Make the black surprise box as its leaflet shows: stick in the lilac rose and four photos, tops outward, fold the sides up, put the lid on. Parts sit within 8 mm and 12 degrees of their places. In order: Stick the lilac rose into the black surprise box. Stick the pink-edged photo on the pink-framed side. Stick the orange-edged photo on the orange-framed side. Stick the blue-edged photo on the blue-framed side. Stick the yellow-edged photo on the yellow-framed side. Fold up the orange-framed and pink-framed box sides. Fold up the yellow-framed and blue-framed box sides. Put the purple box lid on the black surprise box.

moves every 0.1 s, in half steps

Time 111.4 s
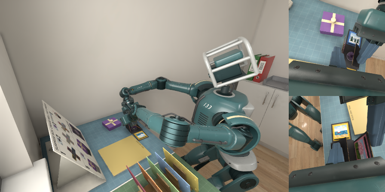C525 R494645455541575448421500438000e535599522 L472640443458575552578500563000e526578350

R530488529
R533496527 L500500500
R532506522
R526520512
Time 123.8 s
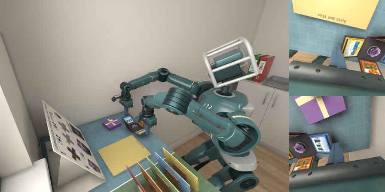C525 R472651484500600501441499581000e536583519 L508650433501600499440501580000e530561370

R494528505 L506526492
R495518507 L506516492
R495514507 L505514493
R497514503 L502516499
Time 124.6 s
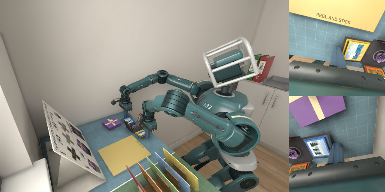C525 R471657485501600500441500581000e535585519 L508655432500600500440501580000e529563371

R510464487 L490464513e510484505
R513466484497500500500 L489466515501500502500
R514470480493500495500 L487468519507500505500
R516474479487500490500 L484472521513500510500
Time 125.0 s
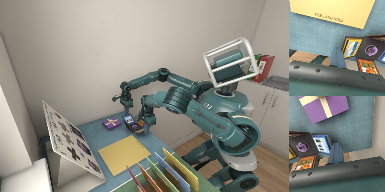C525 R473648482501600499441502581000e537582520 L506647435499600501440498580000e531560371

R517478477477500483500 L483478523523500517500
R519484476471500478500 L483482523528500521500
R519490473469500476500 L481488524529500522500
R521492472469500476500 L478490527531500524500
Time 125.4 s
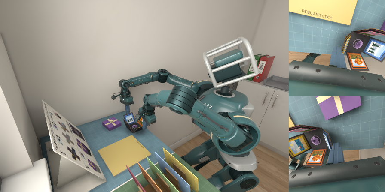C525 R477644477515597480443525578000e536585520 L502643440485597519442476578000e533557366

R522492471471500478500 L478490529531500524500
R522494471472500479500 L478492529531500521500
R519496476480500486500 L480496525531498521500e509490495
R513500481489500493500 L486500520528500521500e507492496
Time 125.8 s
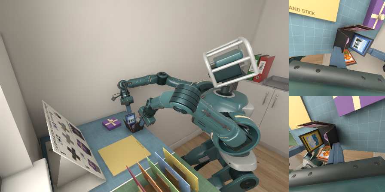C525 R481643471528588462448547571000e535590520 L497642446470586540448450569000e535555363

R509500489 L496502511519502513500e503496497
Le502498499
hold
hold
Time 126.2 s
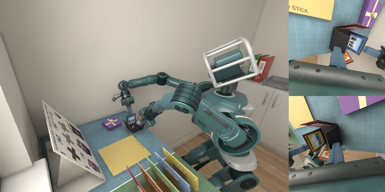C525 R482643470529587461448549571000e535590521 L497642447465581548452441565000e536554363

R507500489 Le496506495
R516502479e503490503 L498500501e492512491
R521504472 L498500501e491514489
R522508471 L498500501e491514489
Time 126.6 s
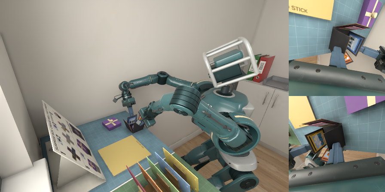C525 R485643466529588461448548571000e536589521 L497642448465581547452441565000e535556362

R522514471 L500500503e491516489
R519518473 L498500501e492514491
R516518479 Le495508494
R514518483 L498500501
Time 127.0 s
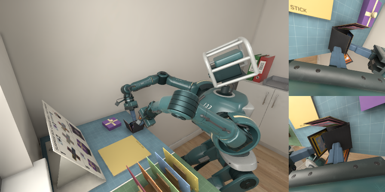C525 R489646460529587461448548571000e536589522 L497642448465581547452441565000e533559360

R510514487
R506510492
R503506495
L502500499
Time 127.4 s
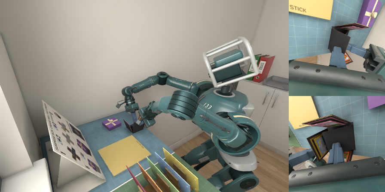C525 R491649458529587461448549571000e536590522 L496642448465581547452441565000e533559360

L505500493e499504490
L509500489e499510480
L513500484e499512474
R498498501 L513500481e502510472
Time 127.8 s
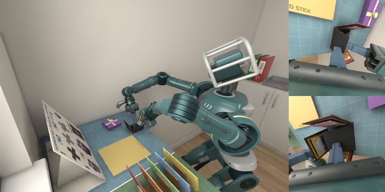C525 R491649458529587461448549571000e536590522 L498642446465581547452441565000e533560356

R493488511 L514500483e501510473
R486478520 L511500485e500512476
R478480529 L506500492
R475488535
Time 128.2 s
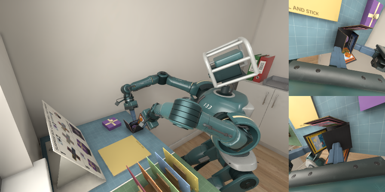C525 R488646462529587461448549571000e536589522 L500642443465581547452441565000e533562352

R476498536 L500500500
R478506532
R483522523
R489534515 L498500501
